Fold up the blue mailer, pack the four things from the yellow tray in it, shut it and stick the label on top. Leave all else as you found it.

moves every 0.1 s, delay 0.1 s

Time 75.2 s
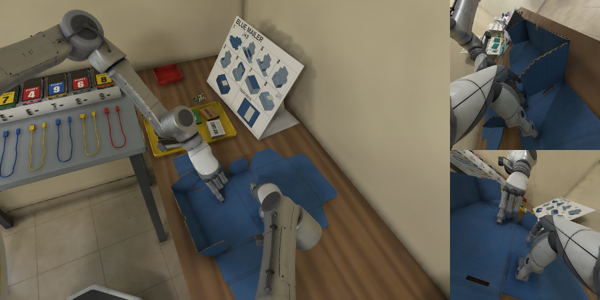C547 R520693370490594531468467589025t515523621i517580624m507547580r490544571e504625257 L486694392528595512451504587081t509511633i524385634m505443634r488440631e400594437

R509474484t500499501 Lm500495504
R511477477 Li504513504m502493504
R508487482t500499500e503491485 Li505511503m503492504
R504495492t500499500 Li506510503m503491505
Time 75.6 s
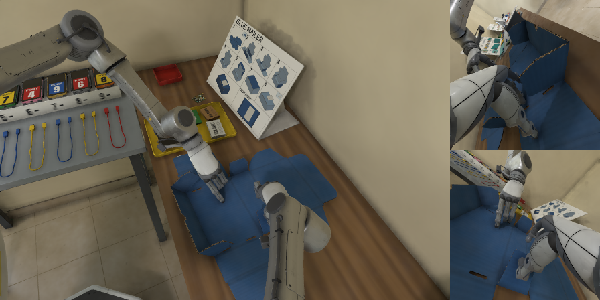C547 R523684363490594532468467589025t515522623i517580624m507547580r490544571e506620249 L486694392528595512452504587081t509511633i524385634m506443635r488440631e401594437

Li505513504m504490505
R499500501 Lm504489505
R499500500 Li504511503m502487505
R504500491 Li502512503m500487505
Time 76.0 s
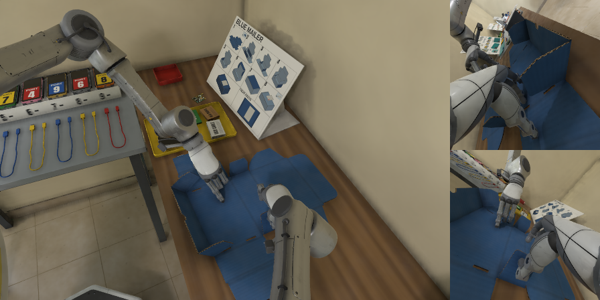C547 R524683362489594532468467589026t515521622i517580624m507547580r490544571e506619248 L487694392528595512451503587081t509511633i527386634m508442635r488440631e401594437

R510499480 Li500514504m498487505
R509500482 Li500514504m498490505
R505500492 Li500511503m497492504
Li501513504m498494504
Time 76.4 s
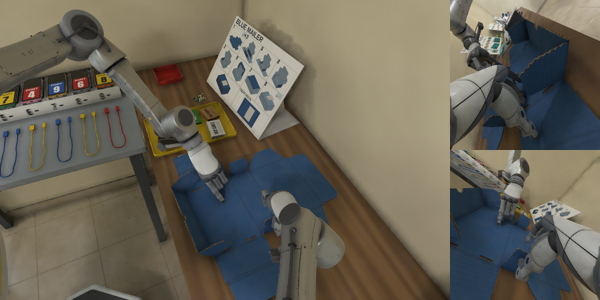C547 R526683356490594532468466589026t515521622i517580624m507547580r490544571e506620244 L486694392528595512451503587082t509511633i524384634m506441634r488440631e400594437

Li502512504m500495504
Li504509503m503497503
Li505513504m503497503
Li505515504m503497503
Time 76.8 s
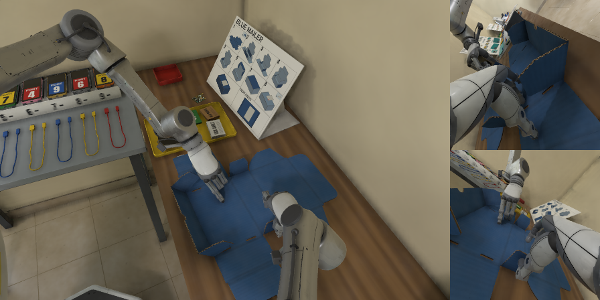C547 R527683356489594532468467589026t515521622i517580624m507547580r490544571e506620244 L486694392528595512452503587081t509511633i524385634m506442634r488440631e401594437

Li505515504m503497503
Li505513504m502496503
R498500501 Li504510503m501494504
Li503507502m498491505
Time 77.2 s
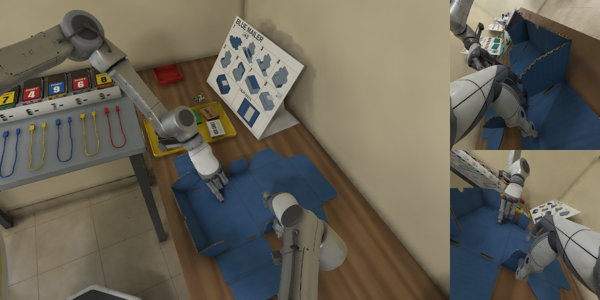C547 R527683356489594532468467589026t515521622i517580624m507547580r490544571e506620244 L487694392528595511452504587079t509511633i526387635m508444634r488440631e400594437

Li503505502m498490505
R500500501 Li503504501m498488505
Li503502501m498486506
R501501501498500500500 Li504501501m499486506
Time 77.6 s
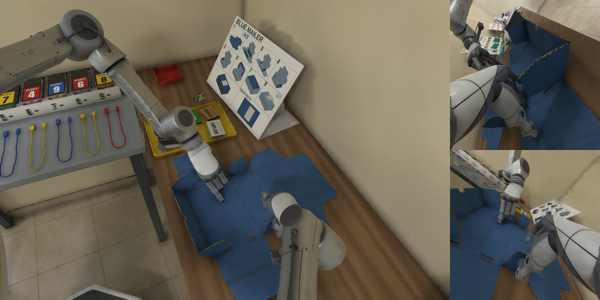C547 R526683356489594532468467589026t515521622i517580624m507547580r490544571e506620244 L486694392528595512451503587081t509511633i525386634m506442634r488440631e401594437

R505503501492499501500 Lm501487505
R509505501486499501500 Li505504501m503488505
R510505502483499501500 Li505505502m504490505
R509505502483499501500e503483534 Li505507502m503494504
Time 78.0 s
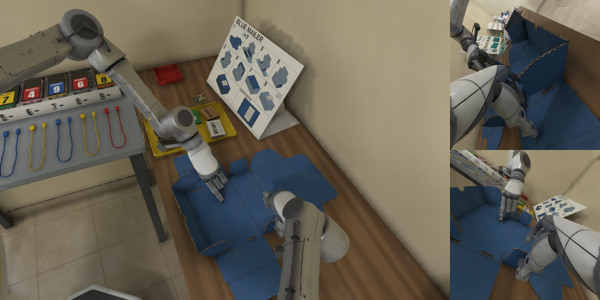C547 R528685356488597522467476591026t515521622i517580624m507547580r490544571e507617249 L486694392528595513451503587082t509510633i525384633m506440634r488440631e401594437

R509505501484499500500e502483535 Lm503496503
R508503501486499500500e499490531 Li502512504m501499503
R504501500e499496518 Li501510503m500501502
R501500500497500500500e499499508 Li500507502m498503502
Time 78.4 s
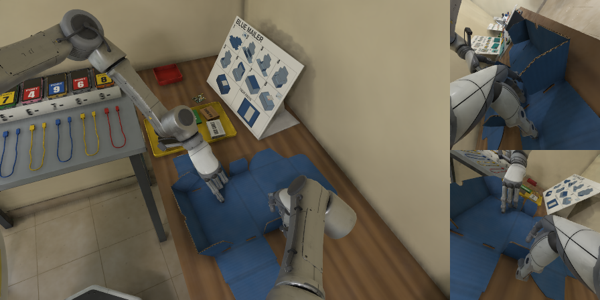C547 R532687355487599499466496594026t515521622i517580624m507547580r490544571e508611262 L487694393528595512451504587082t509510633i527384633m508441634r488440631e400594437

Li499511503m498502502
Li499511503m498499503
Rt500503500i500497500 Li500508503m498496503
Rt501505500i500495500 Li502505502m500492503
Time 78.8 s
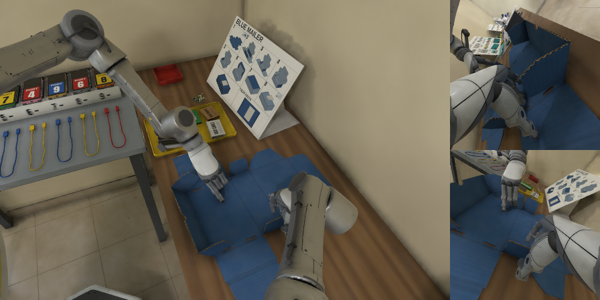C547 R532687355486599497466499594026t515521622i517580624m507547580r490544571e508611263 L486694391528595512452503588078t509511633i524388635m505445635r488440631e401594437

Ri500495500 Li504502501m502488504
Rt501505500i501495500 Li506505502m503488503
Rt501505500i501495500 Li507507502m504487504
Rt501505500i501495500 Li507510503m504488505
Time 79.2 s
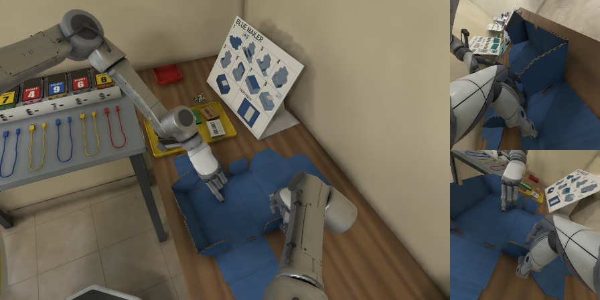C547 R532687355487599497466499594017t516527622i518574624m507547580r490544571e508611264 L486694392528595512452503587082t509510633i525384633m506440634r488440631e400594437

Rt501505500i500495500 Li506514504m503493504
Rt501505500i500495500 Li505513504m501498503
Rt501505500i500495500 Li503511504m499502502
Rt501505500i501495500 Li502509503m498504501
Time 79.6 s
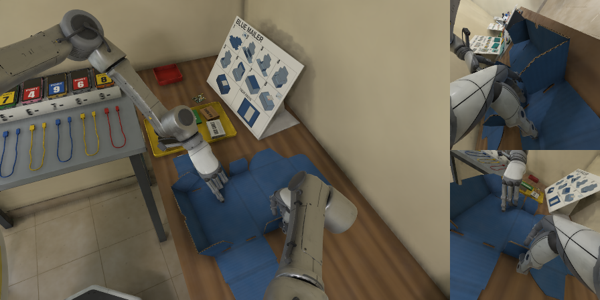C547 R532687355487599497466499594008t517533622i518568624m507547580r490544571e508611263 L487694393528595512451504587082t509511633i527384634m508440634r488440631e400594437

Rt501505500i501494500
R500500500t501505500i501494500
Rt501505500i500494500
Rt500500499i500494500
